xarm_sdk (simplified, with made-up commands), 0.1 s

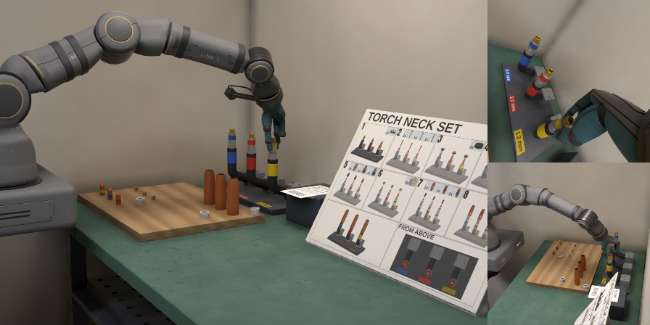R 682 5 159, -1 -3 -100, 86 50 -2, 13, tips 13 20 105, 13 54 106, 6 37 59. Base. Camera -169 -1265 396, 51 84 -18, 86 -52 1
arm.set_servo_cartesian([681.6, 5.0, 159.2, -179.0, 1.1, 120.2])
arm.set_gripper_position(133)
arm.move_thumb(13.5, 20.5, 105.1)
arm.move_index(12.7, 53.9, 105.8)
arm.move_middle(5.7, 37.4, 58.8)
base.move(0.0, 0.0, 0.0)

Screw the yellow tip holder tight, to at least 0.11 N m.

arm.set_servo_cartesian([681.7, 5.0, 159.2, -179.0, 1.1, 120.2])
arm.set_gripper_position(121)
arm.move_thumb(3.3, 22.6, 105.1)
arm.move_index(22.9, 52.3, 105.9)
arm.move_middle(5.7, 37.4, 58.1)
base.move(-0.2, -0.1, 0.0)
